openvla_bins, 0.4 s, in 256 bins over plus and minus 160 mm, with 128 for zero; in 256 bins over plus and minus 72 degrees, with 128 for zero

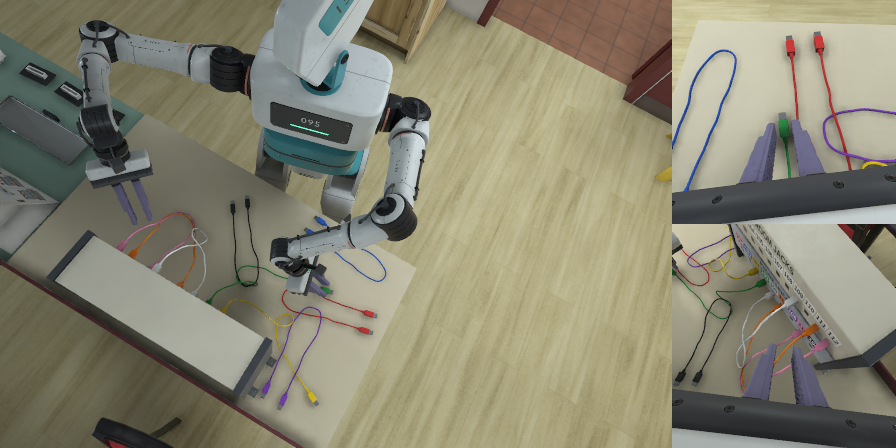R -480 -18 1101, 6 76 64, -93 27 -24, 24. L -38 189 1324, 37 46 81, -26 88 -39, 24. Base. Camera 2099, 13 -37 -92

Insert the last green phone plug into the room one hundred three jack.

128 128 128 128 128 128 47 127 130 132 128 128 128 0 128 128 128
